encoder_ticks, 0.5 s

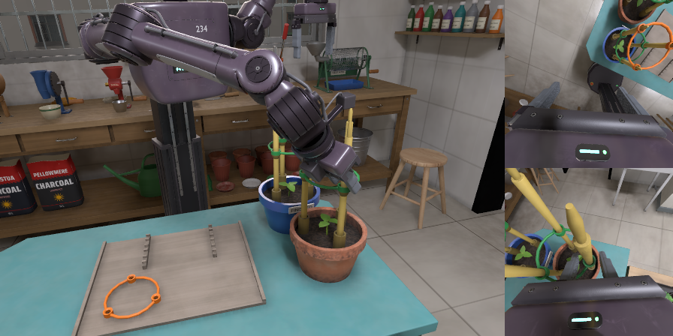R joints 96 2 -123 39 -29 54 -110, 680 52 1032, 0 64 -77, 100 0 -1, 39. L joints 2 139 28 125 -75 54 145, 354 269 1239, 0 0 -100, 0 -100 0, 110. Torso joints 789. Base. Camera 1044 -395 1324, -76 49 -42, 56 83 -4
3137,2075,644,2488,1718,2660,793,39,2066,3626,2367,3468,1199,2660,3697,110,789,0,0,2048

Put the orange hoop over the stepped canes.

3164,2119,651,2545,1707,2651,785,39,2066,3626,2368,3469,1199,2660,3698,110,789,0,0,2048
